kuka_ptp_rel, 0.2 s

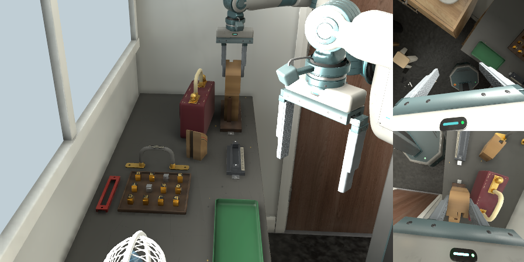R joints 76 136 -76 120 101 -89 -62, 114 -676 234, 0 1 -100, 74 -68 0, 56. L joints 113 18 -90 88 -68 98 -108, 587 30 377, 0 0 -100, 0 -100 0, 128. Torso joints 701. Base. Camera 1169 416 812, -55 -68 -48, -78 63 0

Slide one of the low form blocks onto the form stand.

R: PTP_REL {A1 0.91, A2 0.07, A3 -2.80, A4 0.01, A5 -1.61, A6 1.53, A7 -0.44}
R: GRIP(45.4)
L: PTP_REL {A1 0.00, A2 0.05, A3 0.01, A4 0.07, A5 0.00, A6 -0.02, A7 0.02}
